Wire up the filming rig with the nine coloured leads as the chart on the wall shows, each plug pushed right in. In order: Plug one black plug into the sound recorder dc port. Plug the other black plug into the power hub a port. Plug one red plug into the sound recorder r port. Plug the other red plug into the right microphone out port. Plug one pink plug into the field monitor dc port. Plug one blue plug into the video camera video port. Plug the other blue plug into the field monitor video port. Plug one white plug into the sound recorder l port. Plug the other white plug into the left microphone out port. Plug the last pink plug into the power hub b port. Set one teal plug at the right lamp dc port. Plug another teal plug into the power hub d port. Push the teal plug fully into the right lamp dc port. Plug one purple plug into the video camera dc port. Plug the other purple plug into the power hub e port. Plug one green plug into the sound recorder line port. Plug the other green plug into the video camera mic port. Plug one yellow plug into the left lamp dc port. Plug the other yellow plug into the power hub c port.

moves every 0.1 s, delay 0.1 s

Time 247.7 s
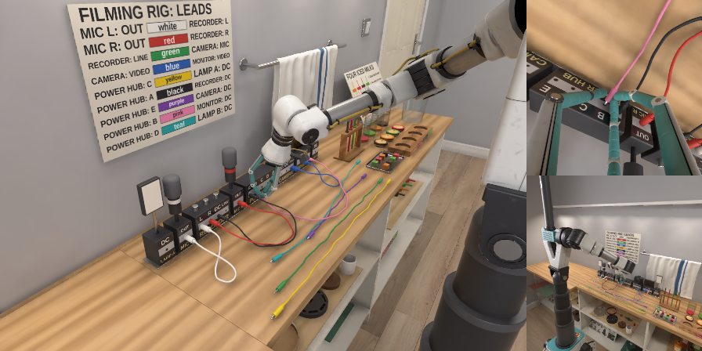C527 R497635490472594520441500419012t500476699i506503699m494503699e605545486

Rt500497500
hold
Rm501500500
hold
Rm501499499
hold
hold
R500499498
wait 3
R501499498
R501500496501500501500
R502502495503502503500
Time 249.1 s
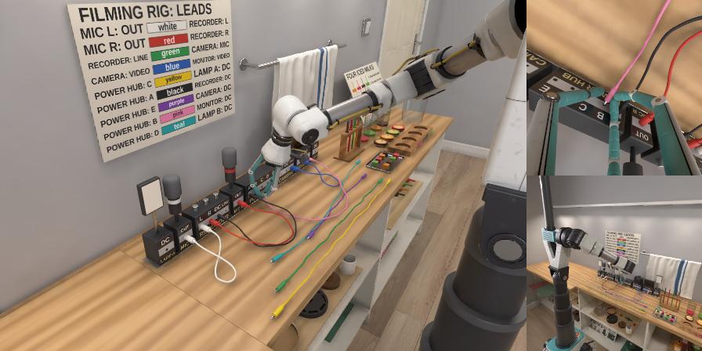C527 R497635489472594520441500419014t500473699i506503699m494503700e606546486

R502505494505504506500
R501507494507505508500
R500508494508505510500
R500507495507505508500
R501505496505504506500
